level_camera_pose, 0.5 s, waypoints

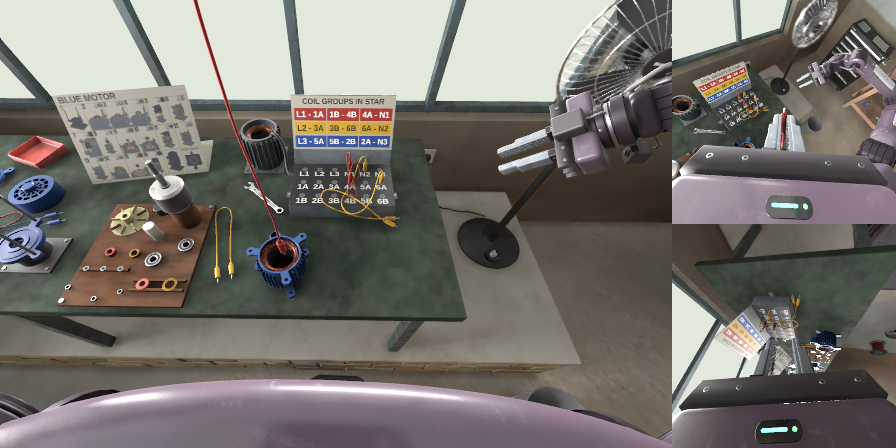R 299 334 373, -60 74 30, -13 28 -95, 24. L -71 5 267, 64 68 37, 66 -24 -71, 6. Base. Head 2 55. Camera 589, 0 82 58, 100 0 0
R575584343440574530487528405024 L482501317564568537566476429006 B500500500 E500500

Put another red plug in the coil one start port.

L482501317564568537566476429000 B500467499
